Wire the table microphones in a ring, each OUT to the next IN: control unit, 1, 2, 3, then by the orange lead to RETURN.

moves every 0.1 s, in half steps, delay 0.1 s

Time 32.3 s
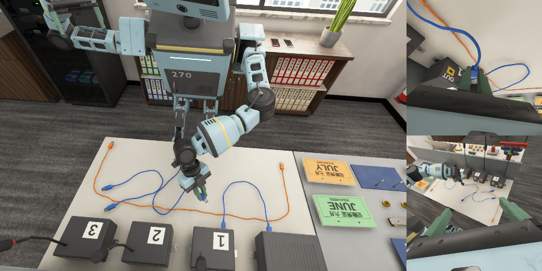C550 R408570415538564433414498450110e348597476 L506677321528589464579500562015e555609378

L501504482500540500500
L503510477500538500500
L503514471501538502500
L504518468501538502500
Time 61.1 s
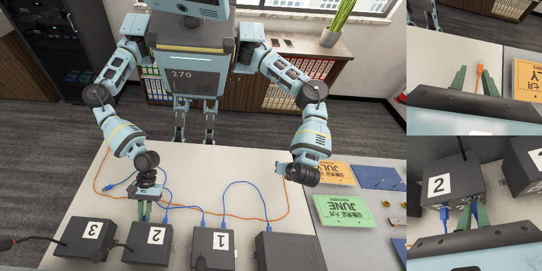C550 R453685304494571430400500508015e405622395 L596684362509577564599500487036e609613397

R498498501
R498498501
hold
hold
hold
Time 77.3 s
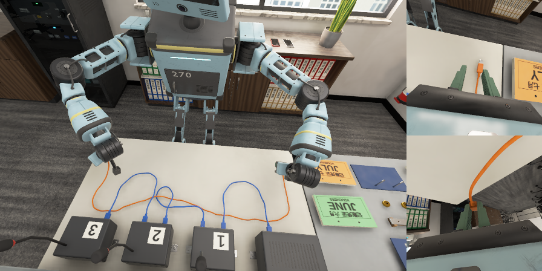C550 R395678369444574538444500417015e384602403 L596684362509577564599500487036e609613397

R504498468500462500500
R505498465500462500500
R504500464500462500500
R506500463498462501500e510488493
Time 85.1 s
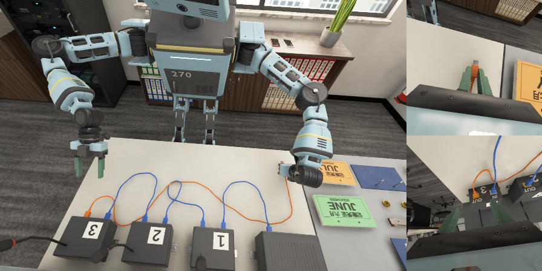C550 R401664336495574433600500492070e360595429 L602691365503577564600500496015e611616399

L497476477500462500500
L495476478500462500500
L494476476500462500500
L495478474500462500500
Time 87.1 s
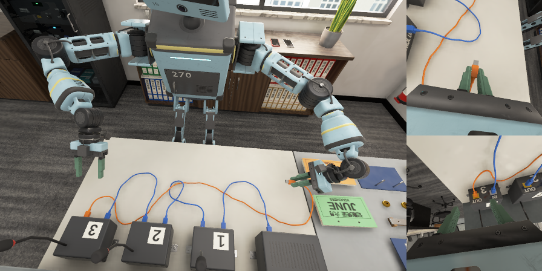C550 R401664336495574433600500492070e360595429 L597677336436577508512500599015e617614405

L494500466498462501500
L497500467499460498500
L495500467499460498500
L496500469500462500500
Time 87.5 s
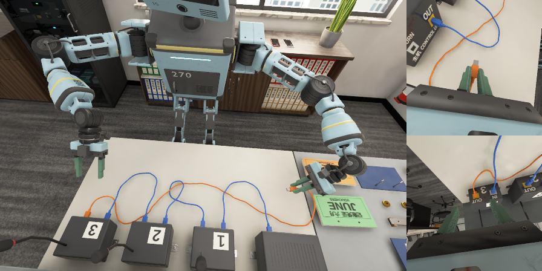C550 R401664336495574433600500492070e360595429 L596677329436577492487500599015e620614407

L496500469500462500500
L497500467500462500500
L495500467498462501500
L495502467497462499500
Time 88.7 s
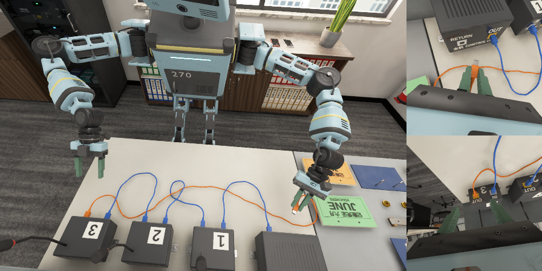C550 R401664336495574433600500492070e360595429 L593678311465576446416500554015e624608412

L496520465502462499500
L498522468499462498500
L498522475500462500500e469490468
L498518479500466500500e477508477
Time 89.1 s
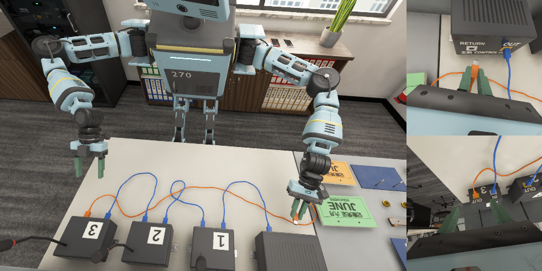C550 R401664336495574433600500492070e360595429 L592682304482577439404500529015e618604404

L499518483500470500500e483518485
L502512490498482501500e492516492
L502500495498492501500e499508498
Le501502502
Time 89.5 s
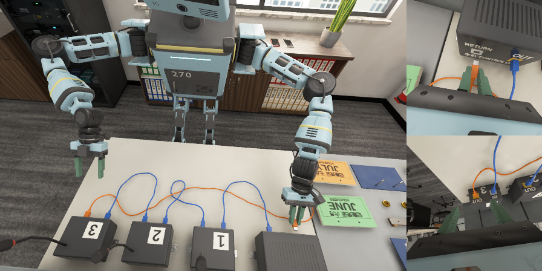C550 R401664336495574433600500492070e360595429 L592685300494576436400500509015e614606400

hold
hold
hold
hold
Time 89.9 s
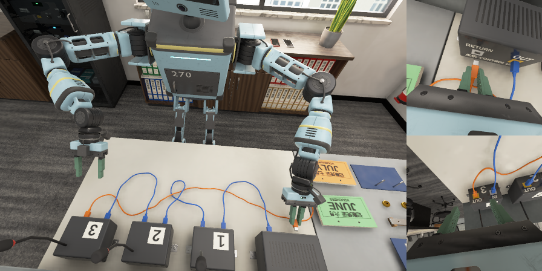C550 R401664336495574433600500492070e360595429 L592685300495576436400500508015e614607401

hold
L499502487
L499502477
L497502473
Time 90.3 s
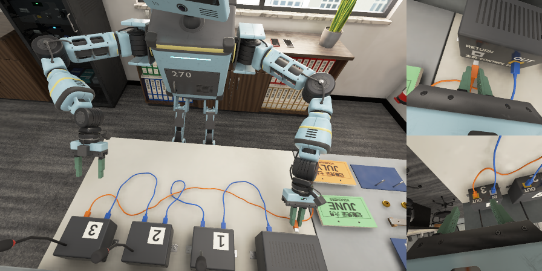C550 R401664336495574433600500492070e360595429 L592686298494577436400500508015e614607400

L498500475
L498500475
L500500474
L498502464
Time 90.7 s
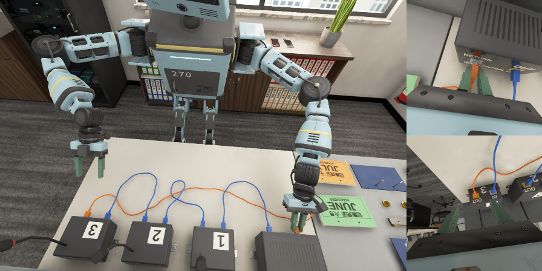C550 R401664336495574433600500492070e360595429 L592686294495577436400500508015e610609397

L497502467
L497502473
hold
L499502483
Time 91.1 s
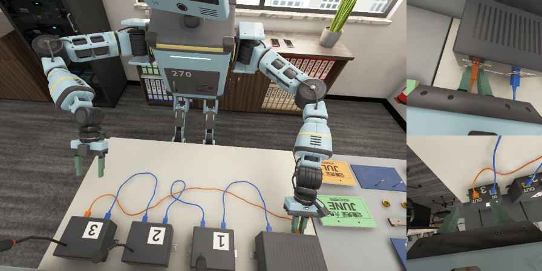C550 R401664337495574433600500492070e360595429 L591686292495578438400500508015e606611394

L500502489
L501502497
L499502503
L499502503
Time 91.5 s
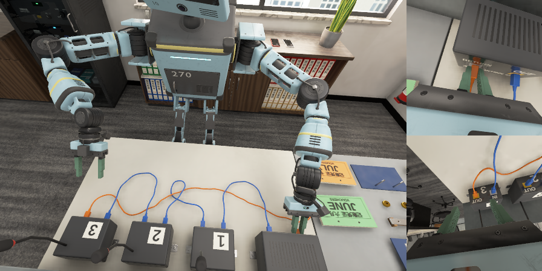C550 R401664336495574433600500492070e360595429 L591686292495577436400500508015e607610395

hold
hold
L499500503
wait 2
L499500503500500500521
hold
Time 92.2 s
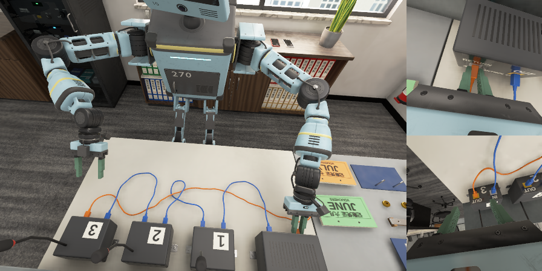C550 R401664336495574433600500492070e360595429 L591686292495576436400500508015e608610395

hold
hold
L501490508500500500503
L502468521
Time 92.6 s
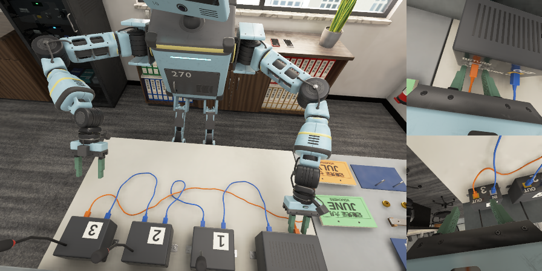C550 R401664336495574433600500492070e360595429 L591686292495576436400500508036e608609395

L505446537500500500510e542458532
L504434557e553450547
L505434574502500499514
L506438582
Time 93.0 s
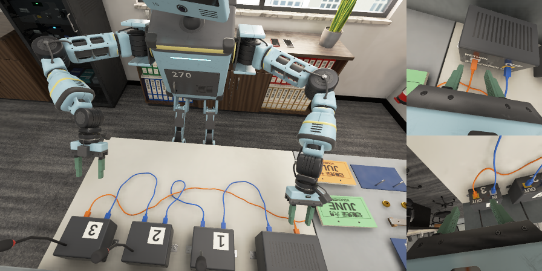C550 R401664336495574433600500492070e360595429 L592676300495576436400500508049e616602402

L506454582501500502508
L504460572
L504476550
L501490523502500499500
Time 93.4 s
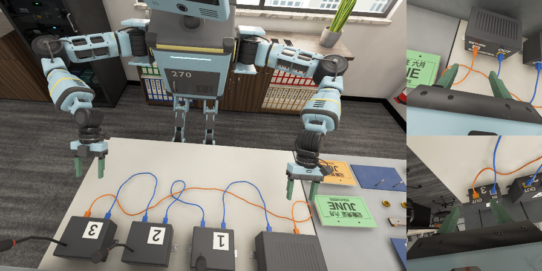C550 R401664336495574433600500492070e360595429 L593665317495576436400500508070e628598418

hold
hold
hold
hold
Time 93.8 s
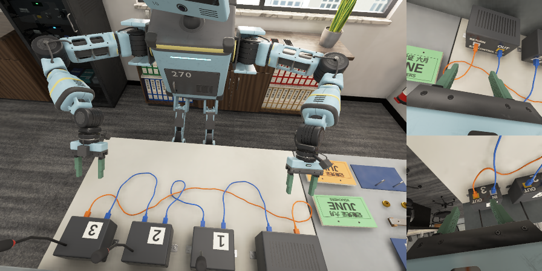C550 R401664336495574433600500492070e360595429 L594663320495577436400500508070e630598421

hold
hold
hold
hold
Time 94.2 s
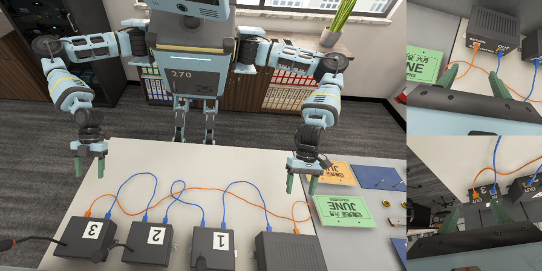C550 R401664336495574433600500492070e360595429 L594663320495577436400500508070e630598421

hold
hold
hold
hold
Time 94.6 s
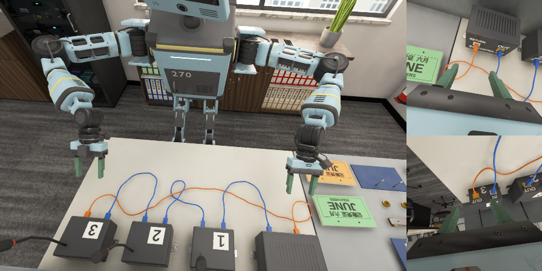C550 R401664336495574433600500492070e360595429 L594663320495577436400500508070e630598421

done
